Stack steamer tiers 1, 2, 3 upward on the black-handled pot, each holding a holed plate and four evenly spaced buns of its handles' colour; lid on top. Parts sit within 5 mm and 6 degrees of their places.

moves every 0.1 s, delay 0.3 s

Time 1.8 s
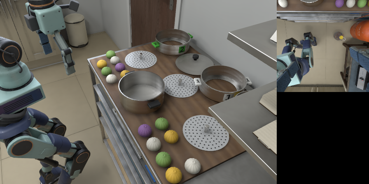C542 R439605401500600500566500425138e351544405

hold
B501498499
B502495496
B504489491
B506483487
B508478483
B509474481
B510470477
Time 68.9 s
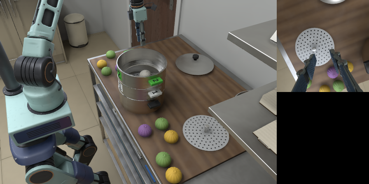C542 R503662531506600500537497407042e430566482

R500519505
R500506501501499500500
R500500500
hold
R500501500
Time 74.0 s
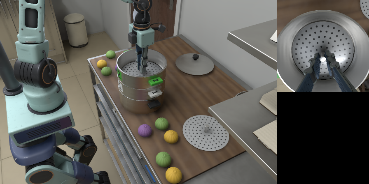C542 R503649453499600500548500412016e427537440

hold
hold
hold
hold
hold
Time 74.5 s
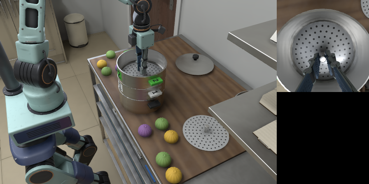C542 R503649453500600500548500412035e427537440

R500492501
R500478501
R497466506
R492459516
R486464528
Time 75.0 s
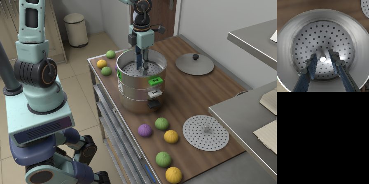C542 R503647453500600500548501412036e426536438

R480476539
R477489546500501501500
R476498548500504501500
R475505549500508502500
R475509548500511502500e494506528
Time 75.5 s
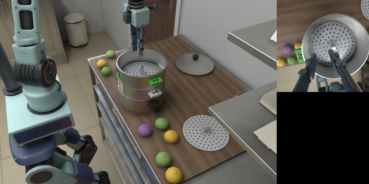C542 R496630467500600500548500412036e420534431

R476513547500513502534
R477516546500514503500
R478519545501515503500
R478521544501515503500
R477523544501516503500
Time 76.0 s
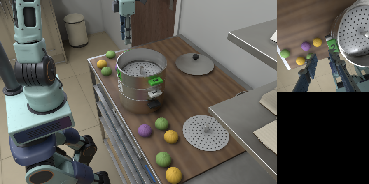C542 R482634493497600499531500405040e417538447

R479524543501516502500
R480527543500516502500e493520533
R480529541500516503500e493523534
R482531539501515503500
R483532538501514502500
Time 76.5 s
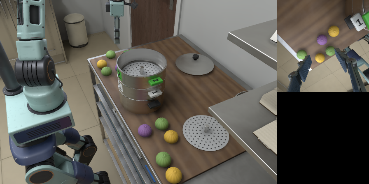C542 R471646517492600501501501400070e415547464

R484536537501514502500
R486539534501513502500
R490537527501509502500
R494533518501505501500
R497522509
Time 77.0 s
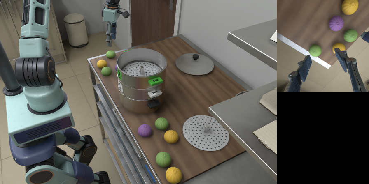C542 R461664538488599503473499404070e413561481

R499509503
hold
hold
R500500500
R500503500
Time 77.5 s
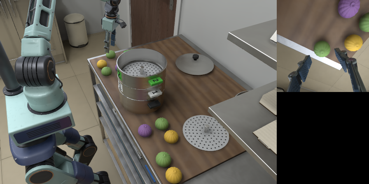C542 R459677545487599504467499406070e414567486

R500509500e497505504
R500516500
R499522500
R500523500
R500519500
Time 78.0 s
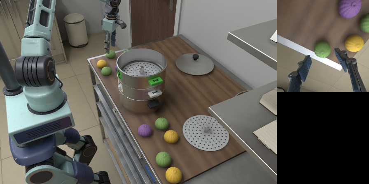C542 R459679545487599504467500406070e414569487

R500512500
hold
R501500500
R501500500500500500483
hold
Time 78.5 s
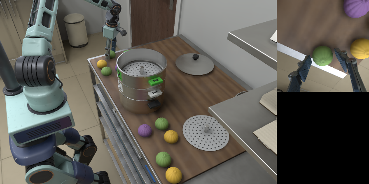C542 R458688545487599504467500406070e415573490

hold
hold
R500497500
R500486500
R500472500
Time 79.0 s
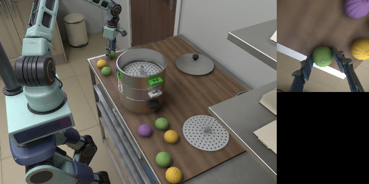C542 R459688545487599504467500406055e415573490

R499459500500500500497
R500452500500500500490e493482486
R500458500
R499469500500500500505
R500484500
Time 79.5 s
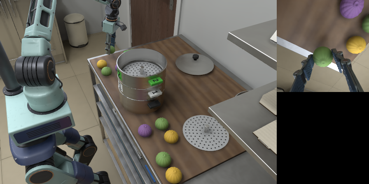C542 R459675545487599505467500406052e413565484

hold
R500501500499500500496
hold
hold
hold
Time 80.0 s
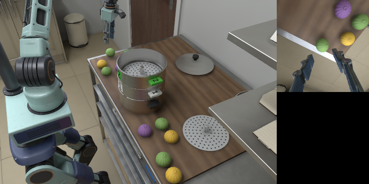C542 R459663545487599505467500406057e412562482

hold
R501500508500500500517
R502503514
R502519513
R502536507
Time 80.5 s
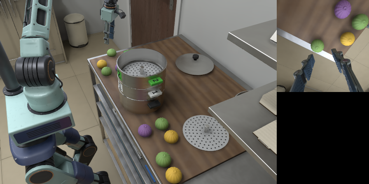C542 R459663546487599504467500406053e413563483

R501545504
R500546501
R500537500501500500500
R501524500e500511507
R500513500
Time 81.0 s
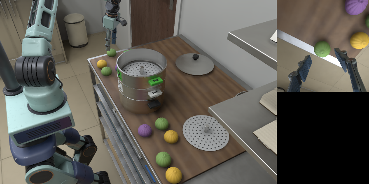C542 R459682550487599504467499406070e416573490

hold
hold
R500499499500500500483
hold
hold
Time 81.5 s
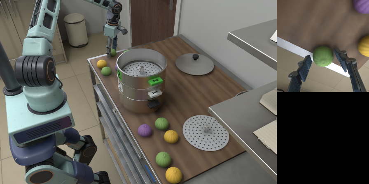C542 R459688550487599505467500406070e416576492

hold
R500498500
R500486500
R500472500
R500458501
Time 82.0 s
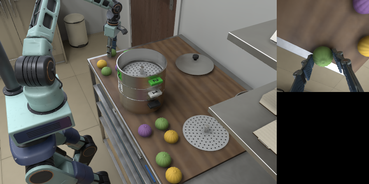C542 R460688550487599505467500406053e416576492

R500453500
R500459500
R500469500
R500484500
R501495500
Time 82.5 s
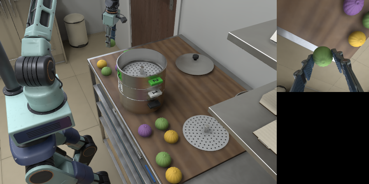C542 R459668550487599505467500406053e415567485

hold
hold
R502488493e496494495
R504475484
R508470472
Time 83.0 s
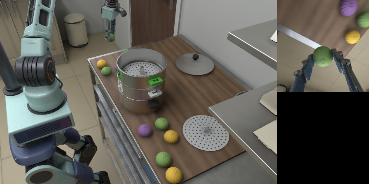C542 R460663550487599505467500406053e415565484

R512471461
R514473455
R515475453
R515477452
R515478452e501480471
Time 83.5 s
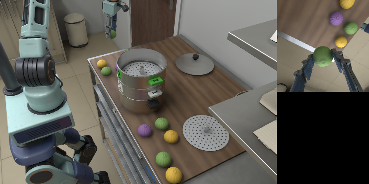C542 R464649534487599505467501406053e414553472

R516479452e501483471
R516480452e503484470
R517481451
R516482451
R517484450
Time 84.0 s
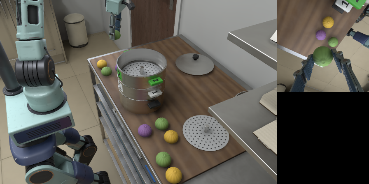C542 R473637508487599506467501406053e415541454

R517485450
R517488451
R518491451
R519497449
R517505452
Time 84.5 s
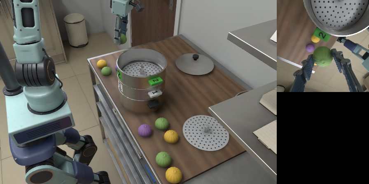C542 R481629481486599506467501406053e418535436

R514519461e504501502
R510533474e505504518
R505542488
R502543496
R500533500
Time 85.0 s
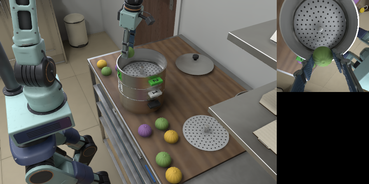C542 R489636459486599506467501406053e420534433

R500522500
R500510500
hold
hold
hold
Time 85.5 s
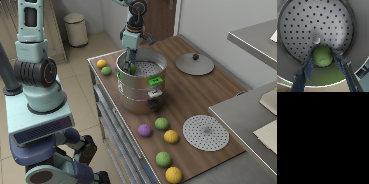C542 R490651457486599505467500406053e425538442

hold
R500500500500500500515
hold
hold
hold
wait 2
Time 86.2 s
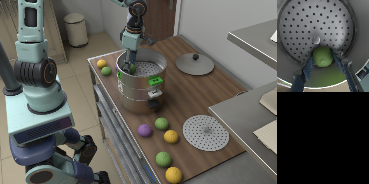C542 R490651457486599505467500406065e424538442

R500492500
R500479500500500499500
R499466501
R497457501499500499500
R492458507499500498500
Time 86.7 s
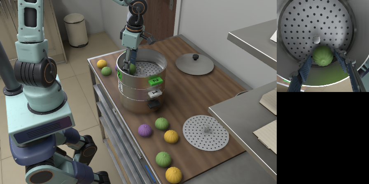C542 R490647458487599505467500406068e423536439

R483468516499500498500
R475484526499500499500
R471500534499500499500
R471513537499500498503
R471522537500500498500
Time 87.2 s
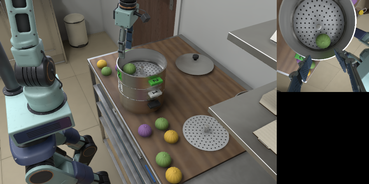C542 R483629464491599503467500406068e418532419

R474527535500500498500
R476530533500500498500
R478533532500500498500e489505535
R480536530500500498500
R481537529500500498500
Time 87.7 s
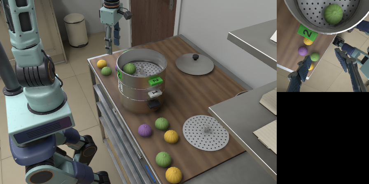C542 R468641484495600501467499406071e416533427

R483540527500500498500
R486541524500500498500
R488544522
R491541517501500499500
R495534511501500499500
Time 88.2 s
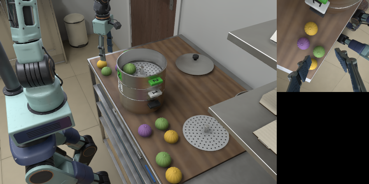C542 R459662498499600499467499406071e409539450

R497522505
R499509502
R500501500
hold
R500500500
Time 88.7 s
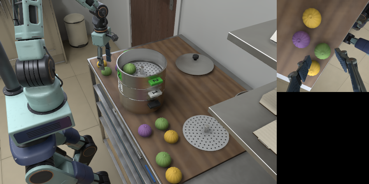C542 R456677504500600499467499406071e409546462

R500503500
R500508500
R500516500
R500523500
R500523500
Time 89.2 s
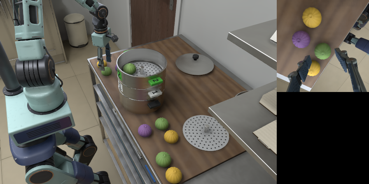C542 R456678504500600500467500406071e409546463

R500518500
R500511500
hold
R500501500
R500500500500500500482
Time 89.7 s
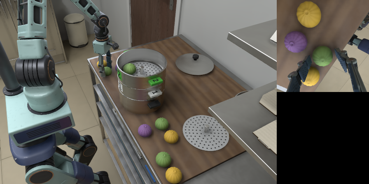C542 R456688504500600500467500406071e412551469

hold
hold
hold
R500498500
R500486501
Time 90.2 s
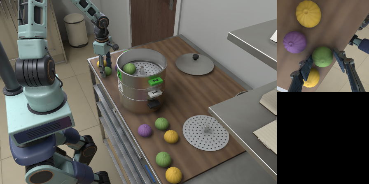C542 R456689504500600500467500406055e412551469

R500472500e490488483
R500458500e489483475
R500453500e491482470
R500458500e495485473
R500468500e497489480
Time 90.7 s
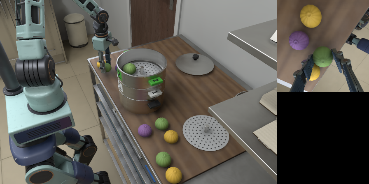C542 R456677504500600500467500406053e409546462

R500484500
R501496500
hold
hold
hold
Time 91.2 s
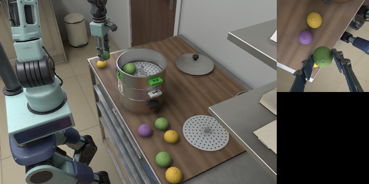C542 R456664504500600500467500406053e407541453

Re505498496
Re511497493
Re513496492
Re512497493
R501496499e511496490
R503484496e508493483
